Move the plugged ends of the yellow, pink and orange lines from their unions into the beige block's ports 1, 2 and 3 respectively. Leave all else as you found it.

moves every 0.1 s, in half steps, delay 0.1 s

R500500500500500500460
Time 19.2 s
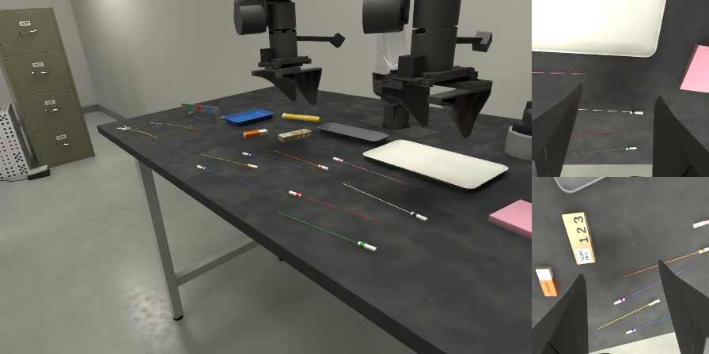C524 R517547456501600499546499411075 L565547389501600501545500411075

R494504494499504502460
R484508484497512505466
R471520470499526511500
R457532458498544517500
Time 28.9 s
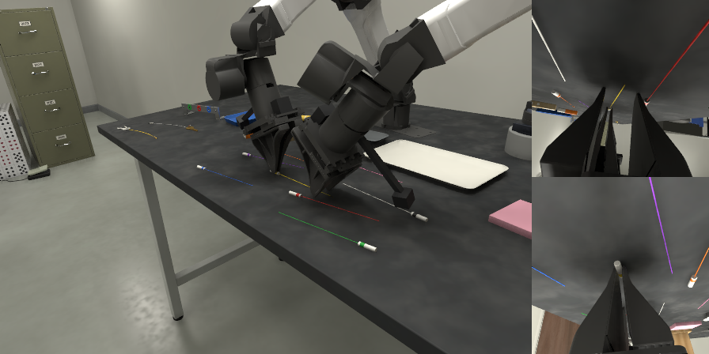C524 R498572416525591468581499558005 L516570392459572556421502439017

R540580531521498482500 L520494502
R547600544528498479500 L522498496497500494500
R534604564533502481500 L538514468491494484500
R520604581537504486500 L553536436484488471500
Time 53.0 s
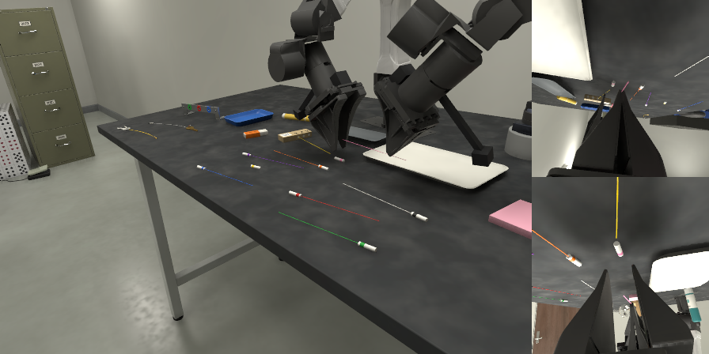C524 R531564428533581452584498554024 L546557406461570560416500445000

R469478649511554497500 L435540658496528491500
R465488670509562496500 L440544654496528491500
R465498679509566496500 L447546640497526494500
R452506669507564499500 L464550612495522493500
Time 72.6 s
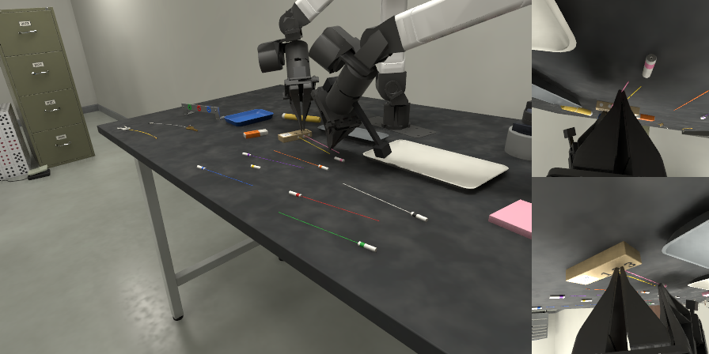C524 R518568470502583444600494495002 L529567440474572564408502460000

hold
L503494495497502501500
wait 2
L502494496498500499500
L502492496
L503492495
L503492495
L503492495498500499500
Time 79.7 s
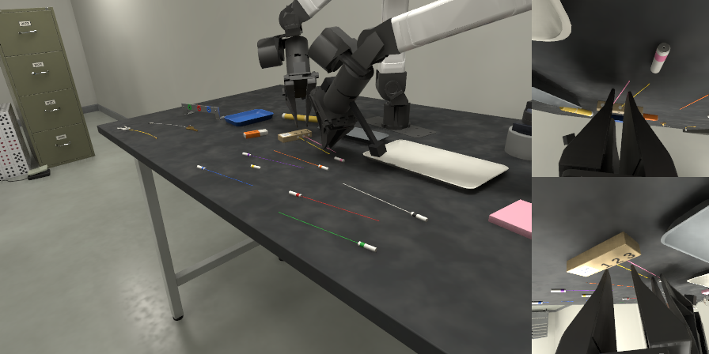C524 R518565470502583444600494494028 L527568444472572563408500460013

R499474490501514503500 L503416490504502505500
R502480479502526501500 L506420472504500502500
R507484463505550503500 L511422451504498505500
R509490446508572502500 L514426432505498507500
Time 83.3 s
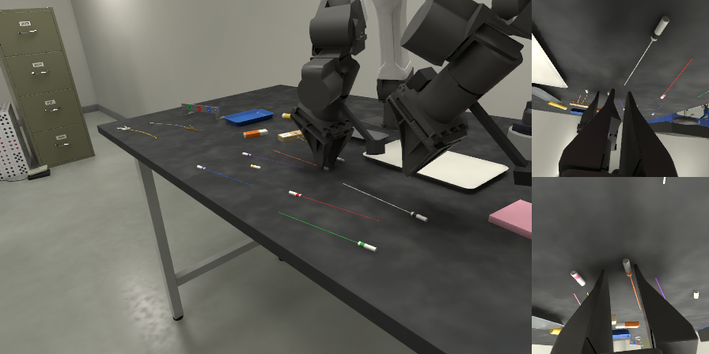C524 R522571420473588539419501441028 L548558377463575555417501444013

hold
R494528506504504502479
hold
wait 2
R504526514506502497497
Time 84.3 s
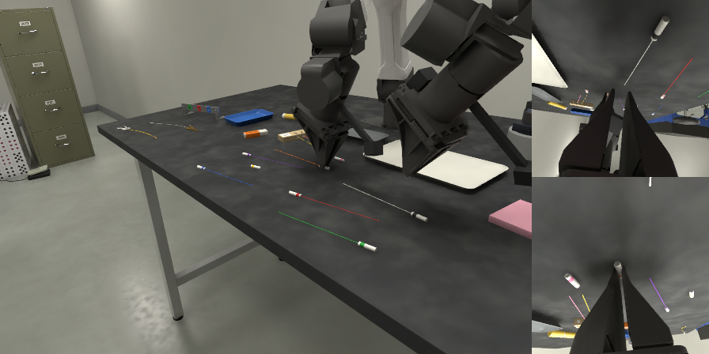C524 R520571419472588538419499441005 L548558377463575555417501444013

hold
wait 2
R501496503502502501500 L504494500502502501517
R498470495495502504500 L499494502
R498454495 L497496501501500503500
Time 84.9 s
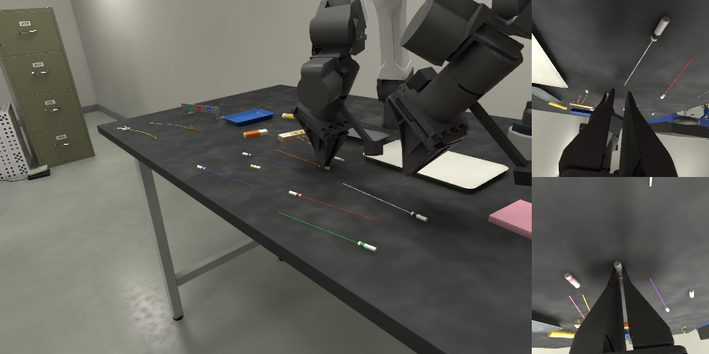C524 R521571419472588538419499441005 L548558377463575555417501444026

R497440494
R497428494497494505500 L495494502503500504500
R496424495497484505500 L494494503503498504500
R499440502500466504500 L497506505502498501500
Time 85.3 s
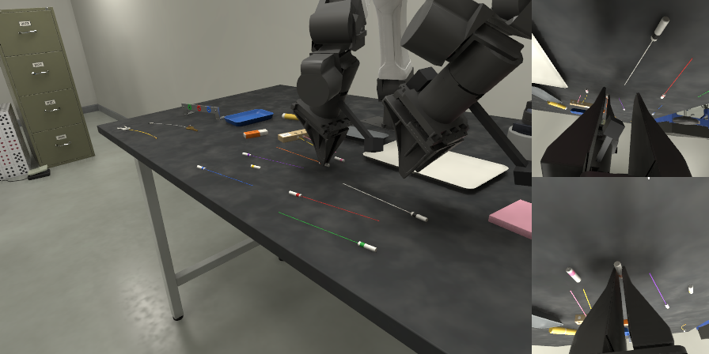C524 R520567418471588537419498441005 L548558377463575555418501443030

R504464509504446500500 L505518507499498497500
R506482510505422498500 L506522510
R508496511505402496500 L506524510
R506504506505386496500 L508526511498496495500
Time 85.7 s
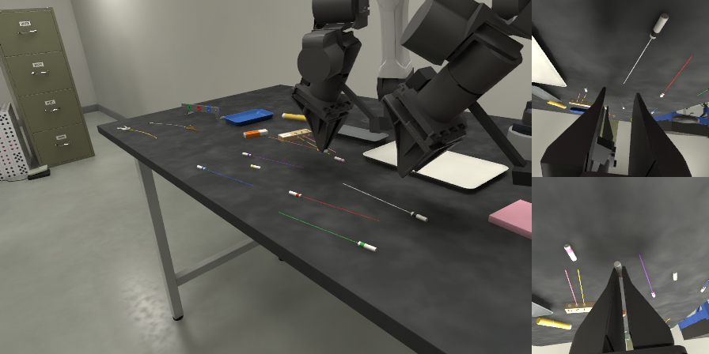C524 R521562419465588531430498429005 L548558378463574556418501443030

R497504496502376496500 L505524512
R491500486498368499500 L502524513
R490500481498364499500 L503524511
R487500482497362501500 L503526511
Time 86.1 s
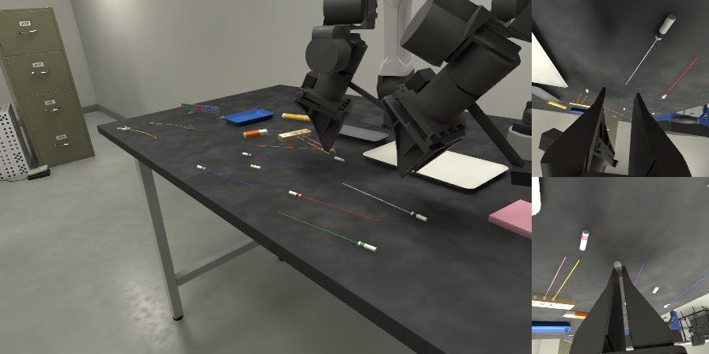C524 R523563421458589516469502405005 L548558379463574556418501443030

R489500483497360501500 L505528512
R489498483497360501500 L505528512498496495500
R491498484496358500500 L505528512
R492498482496358500500 L505526512
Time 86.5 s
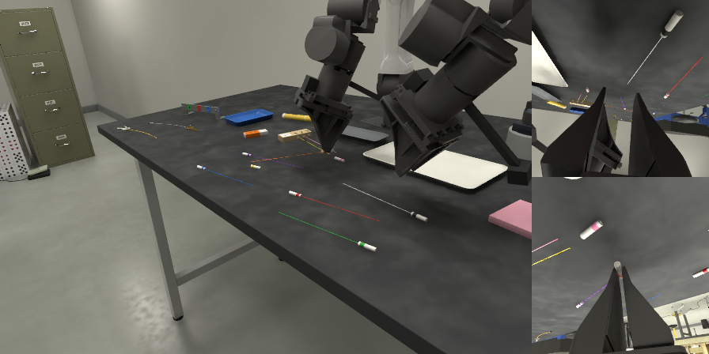C524 R523564421458590494521503402005 L548559381463574556418501443030

R495500484496356500500 L503526511
R497502485496356498500 L503526511
R500504487498354495500 L505526512
R501506489498354495500 L505526512498496495500
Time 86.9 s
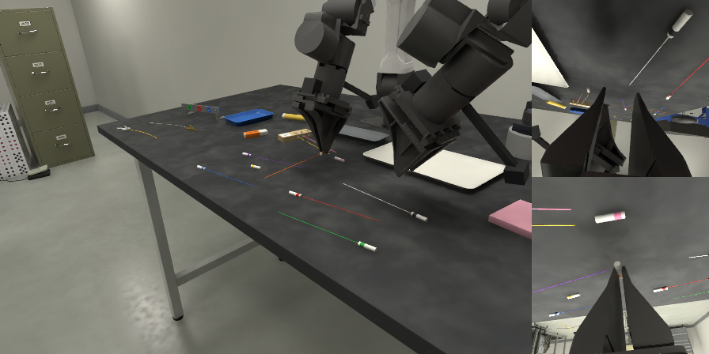C524 R522565420469591473569502427005 L548559382462574556418502443030

R502508492499354493500 L505526512
R504508493498354492500 L505526512
R507506495498356492500 L503528511
R510504499496358491500 L505528512497496496500
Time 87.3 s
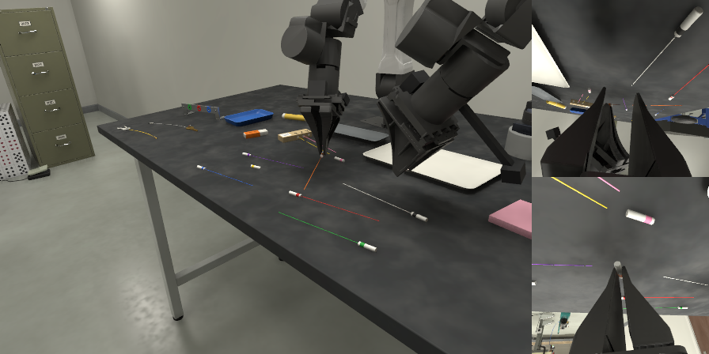C524 R521566420490592462597500475005 L548560384462574556418502442030

R515504501496362491500 L501528514
R514508503496374491500 L492520519498496499500
R515512506496390491500 L479512525499496502500
R518522510496414491500 L471512532
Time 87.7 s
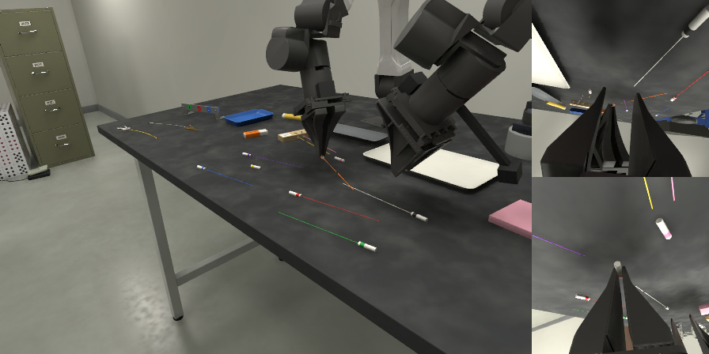C524 R521566419513592463596498528005 L548561386462574556419502442030

R519532510498440492500 L466514538
R518534510498460492500 L457512545
R512534507 L453512549502496505500
R509532505 L454512548
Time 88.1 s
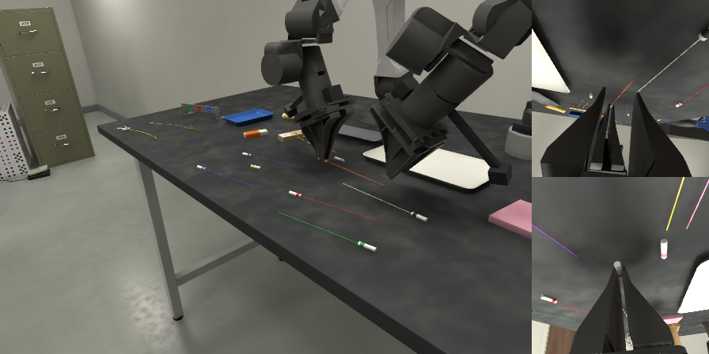C524 R523569420524591468585496553005 L546563390463575555419502442030

R511532506 L457514545
R510534507501496494500 L462512536
R508532507 L466508529
hold
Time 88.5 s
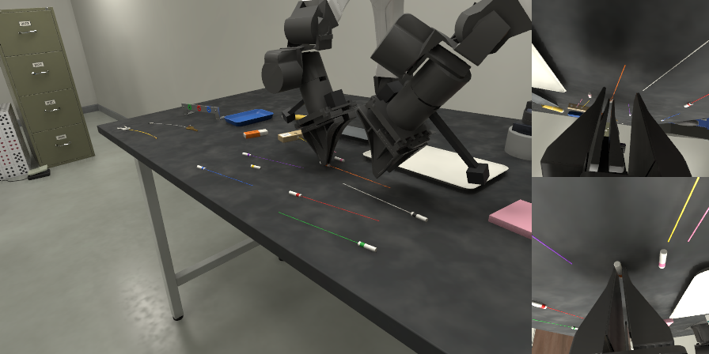C524 R524572421527591469582495557005 L542565395462574555419502442030

hold
R504526505
R504526505502498496500
hold
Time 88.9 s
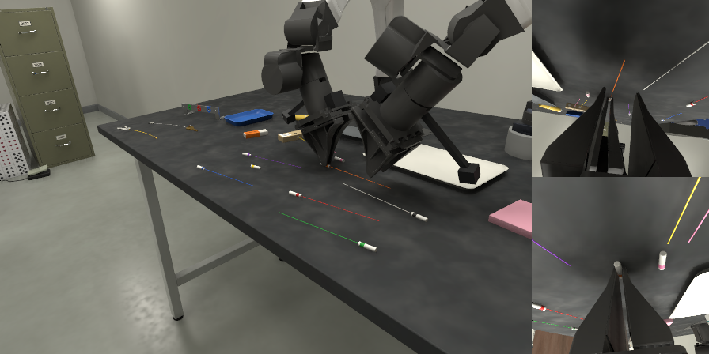C524 R524572421527591469582495556005 L541565396462574555419502441030

hold
L491510509499498502500
L496520512498498499500
L501534514
L505548516497500496500
L506554515
L508558511497498494500
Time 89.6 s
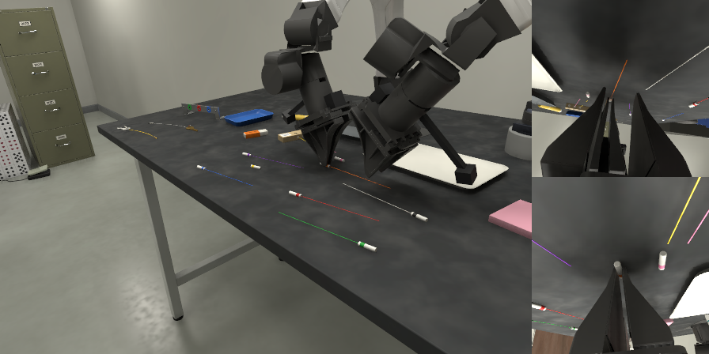C524 R524572421527591469582495556005 L540566398461574556419501442030

L516564504494498490500
L519562499492496489500
L517552498
L517544498
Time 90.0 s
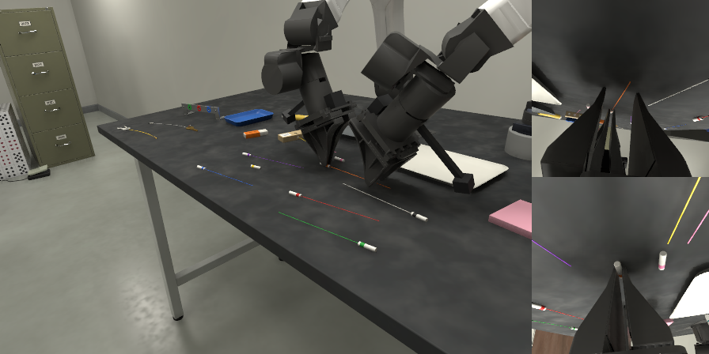C524 R524572421527591469582495556005 L541570398462575555419503441030

hold
L517544498
R507526508 L515542497495500493470
R515532519511500492500 L508532493
R526540532517500489500 L503524490
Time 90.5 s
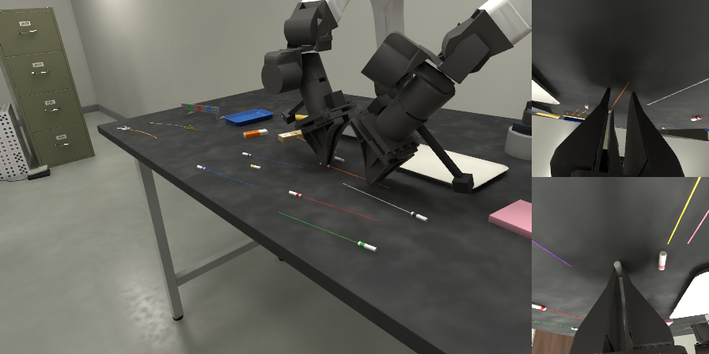C524 R524572421527591469582495556005 L541570398461575554420502440000

R533554543524500486500 L503522490495502493500
R538566555529500484500 L508524486494500490500
R530570571535504485500 L527542462488496480500
R520572586541506488500 L550564436479490468500
R516572593544506490500 L569576419477488458500
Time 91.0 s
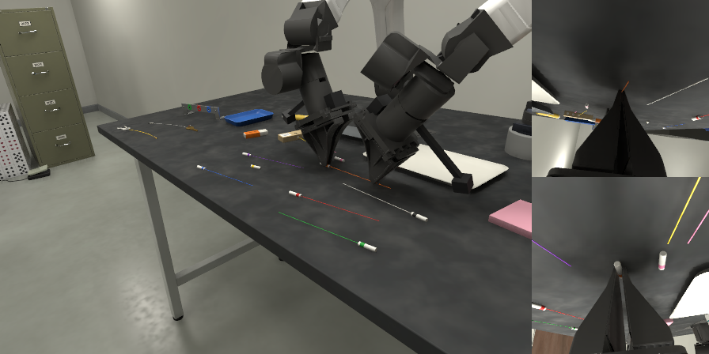C524 R524572421527591469582494556005 L540570397462575554420502441000

R513572598546506491500 L585584410474486452500
R513572598 L590578414475484454500
R513572598545506493500 L590570421473484458500
L590576421473486458500
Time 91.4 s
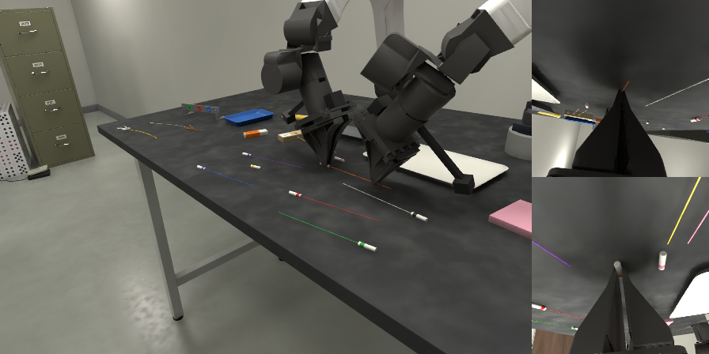C524 R524572421527591469583494556005 L541571396463575555420504440000

L589582419472488455500
L584576420474488459500
R514570596 L580566423476490464500
R515570594545504493500 L576558427478490470500
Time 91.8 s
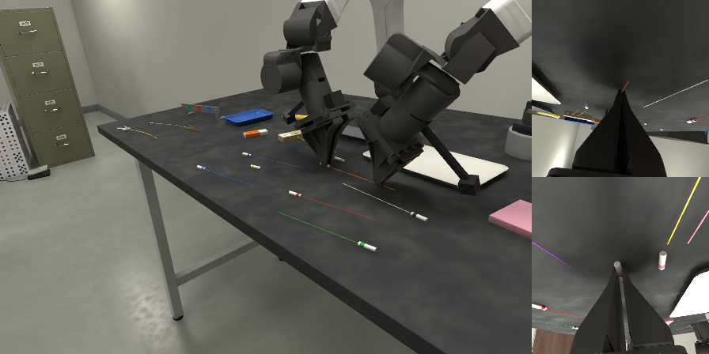C524 R524572421527591469583494556005 L542571395463576554420505440000

R517570591543504492500 L570550433480492473500
R521570584541504491500 L553536453486496483500
R525570575538502489500 L534518475492502493500
R528566565533502489500 L518500492499506502500
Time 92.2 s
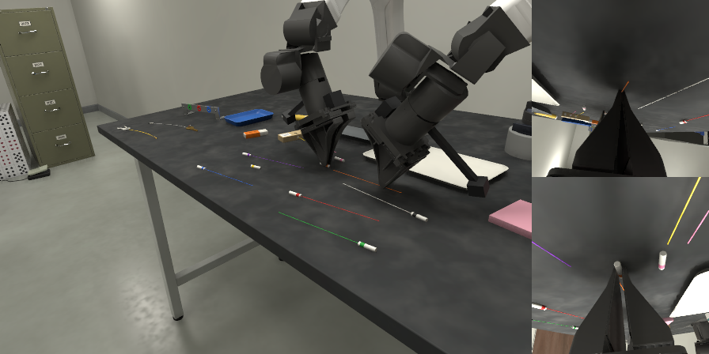C524 R524572421527591469583494556005 L543571392463576553421504438000

R530562555529500488500 L505486503504508509500
R527558551527500487500 L501480507505508512500
R526554548525500488500 L498478508
R526554548
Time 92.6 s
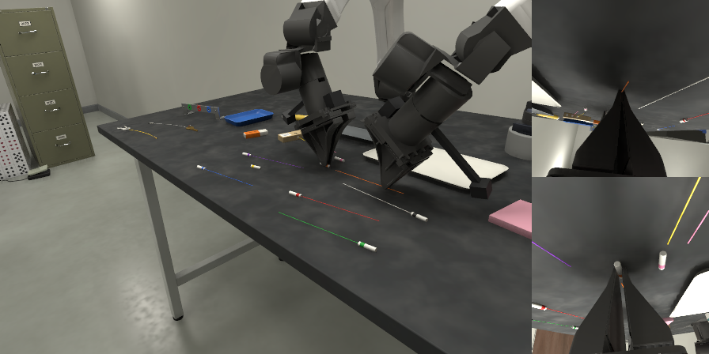C524 R524572421528591469583494556005 L544570392462575554420502440000

L498480508
R526554548
hold
R525546543524502490500 L497478505
R515510522510502494500 L495470502
R504472500498502499500 L490458497
R502454496496508500500 L492450493
R502446496496514500500 L496440491
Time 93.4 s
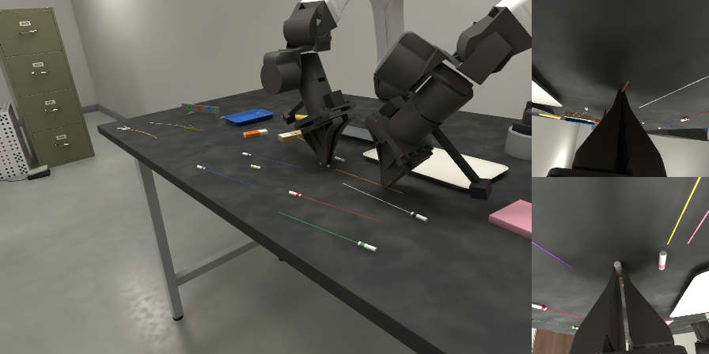C524 R524572421528591468583494556005 L544570392462575555420502441000

R501448498499528502500 L497434489
R499456497499546506500 L498434487
R499470497501570507500 L510446485503506504500
R497484496502592505500 L522464485502508501500
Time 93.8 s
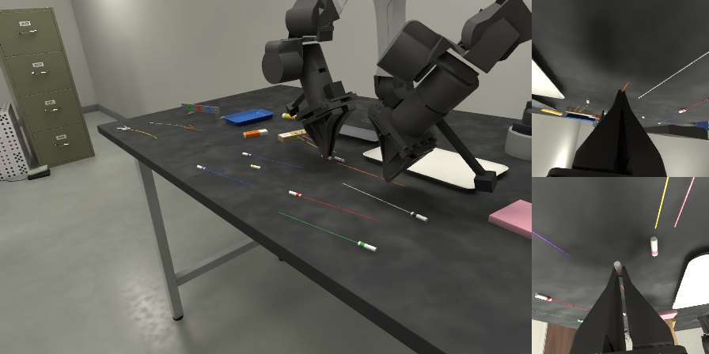C524 R524566421523591465589495546005 L544565390461574555419501441000

R497496496502610505500 L526474485501510498500
R496500491500622504500 L526478485501510498500
R488496484496630507500 L526480485501510498500
R484494480494634511500 L526482485501510498500
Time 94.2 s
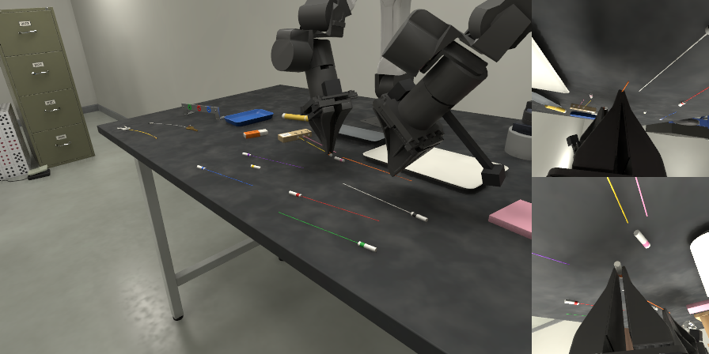C524 R526567422507592461600495506005 L546563389463574556418502443000

R479492480494638511500 L525482484500510500500
R477492479492638511500 L525484484502510501500
R478492481493640510500 L526486485502510501500
R480494487493640510500 L526488485503510499500
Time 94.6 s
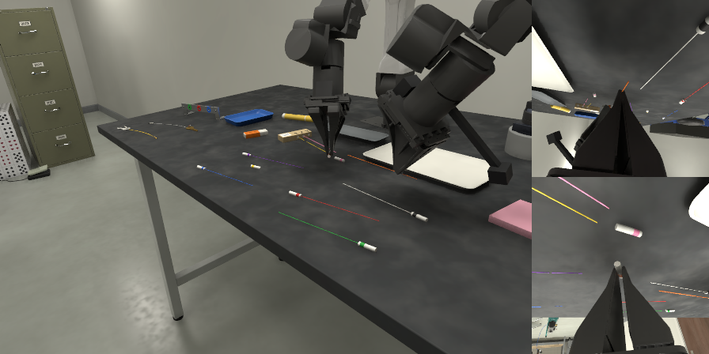C524 R525566420484592463590498456005 L547561387464574556416501445000

R480496487497640510500 L528492486501512498500
R481498490500640509500 L527494487
R481500492502640508500 L527496487500512500500
R481502494502640508500 L527498487502512501500
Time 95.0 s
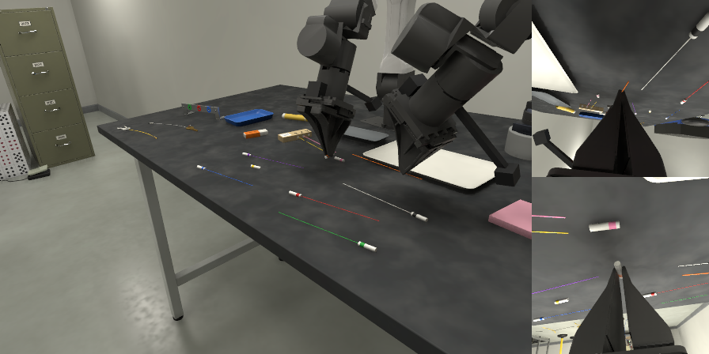C524 R524566418465591477555500416005 L549561385466575557415501448000

R481502497501640510500 L528498486
R486502501501640510500 L525496487502510501500
R492502507501638510500 L524496486502510501500
R495504509504638509500 L523496487502510501500
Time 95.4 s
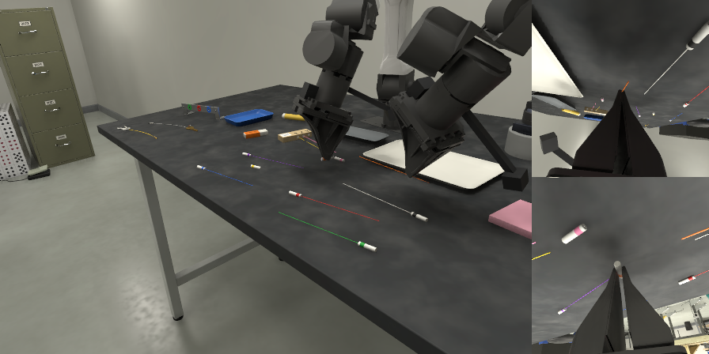C524 R522567417457590498504500400005 L551562384468575558413501451000

R495504509504638509500 L523498487502512501500
R496506512504636509500 L525500487
R500510513503630506500 L525500487502510501500
R503516515503622504500 L525500488502510501500
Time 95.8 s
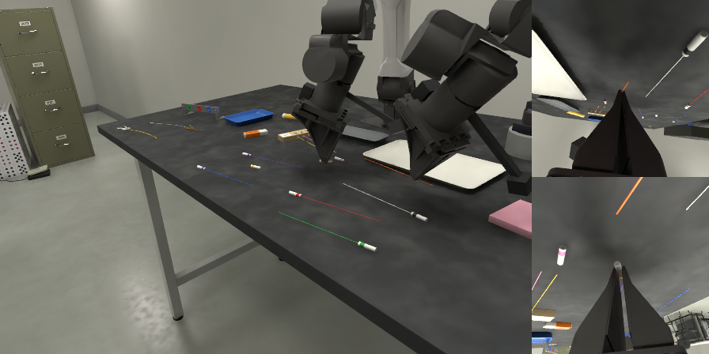C524 R521567416461590521452500412005 L553563382470575559412501453000

R507522517504602502500 L521498491
R508528515504580500500 L517496493
R511536517505558498500
R516542518
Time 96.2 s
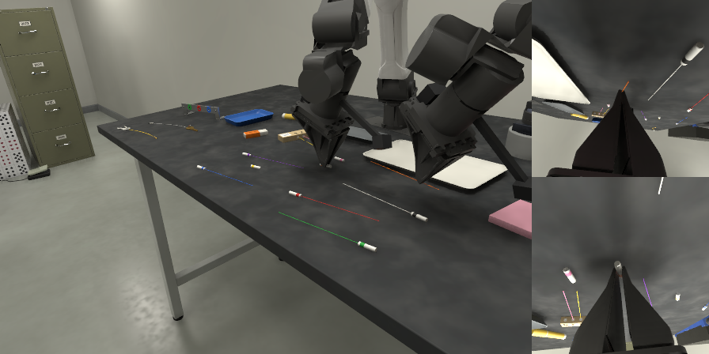C524 R521570418471589536423501436005 L554564381471575559411501455000

R514536512
R512534511502514496500 L511492497
hold
hold
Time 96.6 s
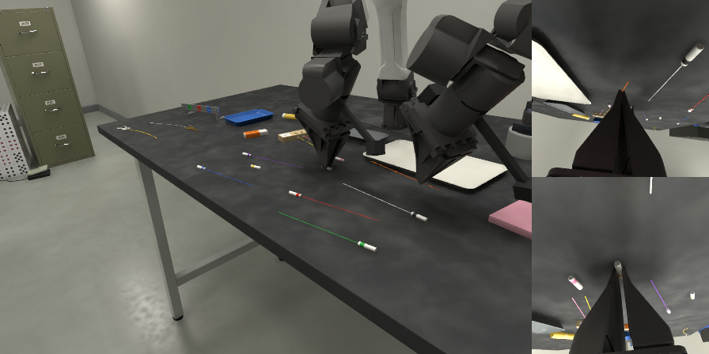C524 R521571418473589537418499442005 L554564381471575560410501456000

R508514507504504497519 L503494499
R504496502500502500500 L497494501502500501500
R501480498499500502500 L495490502
R507466499498500499500 L492484502
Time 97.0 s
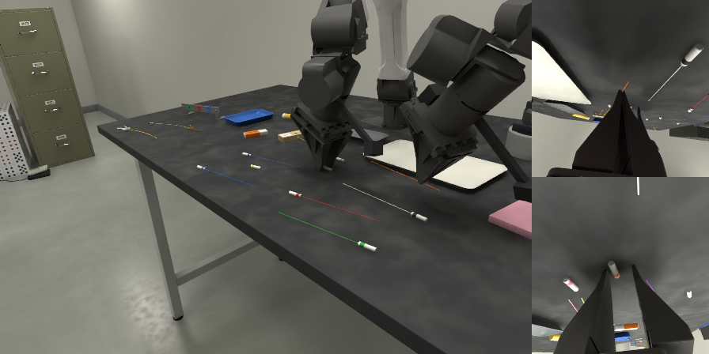C524 R521571417471589536418497443024 L554564381471575560410501456000

R507454499 L492474502503500504500
R505442498497498501500 L491466504502500505500
R499430502496494503500 L492474507501500503500
R495428509498486504500 L491484513499500497500
